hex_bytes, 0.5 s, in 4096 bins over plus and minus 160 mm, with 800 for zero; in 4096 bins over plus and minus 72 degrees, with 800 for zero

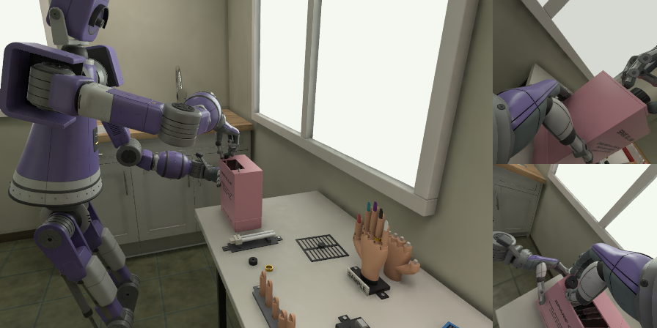R -74 371 1178, 0 100 -1, 65 1 76, 30, tips 15 24 124, 23 70 125, 7 69 125, -10 40 65. L -48 493 1194, 32 8 -94, -95 0 -32, 96, tips 14 15 122, 21 -105 124, 4 -99 126, -12 -100 123. Base. Camera 607, 0 33 94, 100 0 0

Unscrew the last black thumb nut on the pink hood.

8027FF7FC80280DD9BAF8800800800800800800800800800800800800800800800800800800190800800800800800800800800800800800800800800800
